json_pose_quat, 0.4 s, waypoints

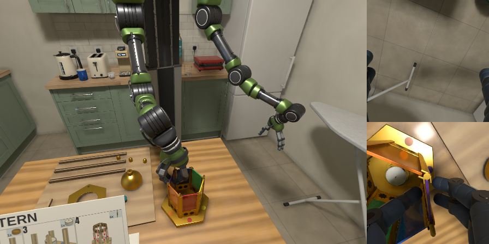R 682 -281 985, -7 -9 -99, -71 -70 11, 12, tips 0 -16 145, 12 14 146, -12 14 146. L 568 399 839, 0 0 -100, -100 0 0, 126, tips 0 75 145, 12 -74 147, -12 -74 147. Base. Camera 1056 -428 1484, -75 38 -54, 45 89 1
{"right": {"position": [0.682, -0.281, 0.985], "rotation": [0.054, 0.921, -0.385, -0.017], "gripper": 0.012, "thumb": [0.000, -0.016, 0.145], "index": [0.012, 0.014, 0.146], "middle": [-0.012, 0.014, 0.146]}, "left": {"position": [0.568, 0.399, 0.839], "rotation": [0.000, 0.707, -0.708, -0.001], "gripper": 0.126, "thumb": [0.000, 0.075, 0.145], "index": [0.012, -0.074, 0.147], "middle": [-0.012, -0.074, 0.147]}, "base": [0.000, 0.000, 0.000]}

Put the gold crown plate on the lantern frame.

{"right": {"position": [0.681, -0.284, 1.016], "rotation": [0.059, 0.921, -0.385, -0.018], "gripper": 0.015, "index": [0.012, 0.015, 0.146], "middle": [-0.012, 0.015, 0.146]}}
